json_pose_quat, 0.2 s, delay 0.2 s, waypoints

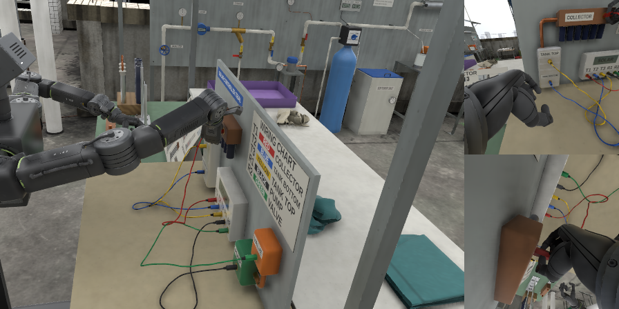R 681 11 355, 36 89 -27, -13 -24 -96, 1, tips 10 29 89, 15 48 92, 6 38 53, -9 36 46, -18 35 43. L 432 307 193, 28 -60 -75, -96 -20 -21, 15, tips 14 -20 90, 14 -59 92, 6 -36 62, -8 -34 55, -18 -33 50. Base. Camera 377 -1122 879, 27 85 -46, 96 -25 10
{"right": {"position": [0.681, 0.011, 0.355], "rotation": [0.594, -0.780, 0.165, -0.105], "gripper": 0.001, "thumb": [0.010, 0.029, 0.089], "index": [0.015, 0.048, 0.092], "middle": [0.006, 0.038, 0.053], "ring": [-0.009, 0.036, 0.046], "little": [-0.018, 0.035, 0.043]}, "left": {"position": [0.432, 0.307, 0.193], "rotation": [0.141, 0.701, -0.619, 0.326], "gripper": 0.015, "thumb": [0.014, -0.020, 0.090], "index": [0.014, -0.059, 0.092], "middle": [0.006, -0.036, 0.062], "ring": [-0.008, -0.034, 0.055], "little": [-0.018, -0.033, 0.050]}, "base": [0.000, 0.000, 0.000]}

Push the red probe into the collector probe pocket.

{"right": {"position": [0.679, 0.010, 0.354], "rotation": [0.593, -0.781, 0.164, -0.107], "gripper": 0.000, "thumb": [0.011, 0.032, 0.088], "index": [0.016, 0.044, 0.090], "middle": [0.006, 0.037, 0.053], "ring": [-0.009, 0.036, 0.047], "little": [-0.018, 0.034, 0.043]}, "left": {"position": [0.434, 0.306, 0.192], "rotation": [0.145, 0.702, -0.618, 0.324], "gripper": 0.014, "thumb": [0.013, -0.020, 0.090], "index": [0.014, -0.059, 0.091]}, "base": [0.001, 0.000, 0.000]}
